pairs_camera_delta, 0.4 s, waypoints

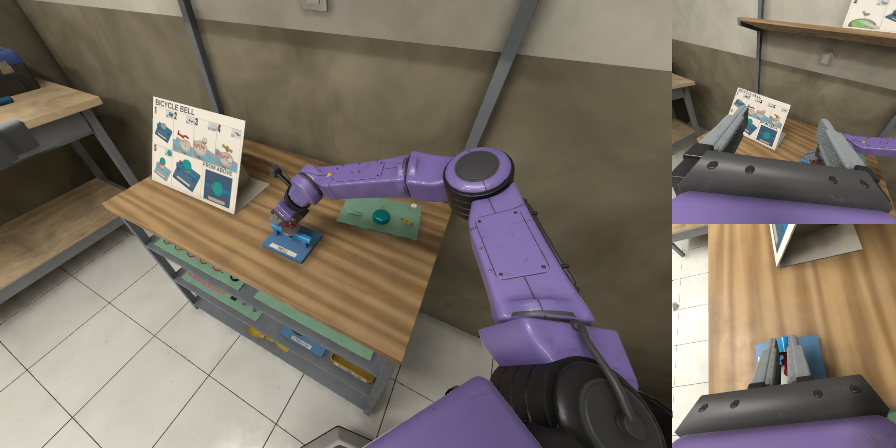R -169 -18 756, -54 34 77, 47 -63 61, 15. L -381 -93 271, 7 -66 74, 100 7 -3, 94. Base. Head -25 46. Camera 611, 0 -70 -72

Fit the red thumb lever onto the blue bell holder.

R: position x=+0 y=+0 z=+1 grip=+15 | L: position x=+0 y=+0 z=+0 | base forward=+0 left=+0 turn_left=+0.0
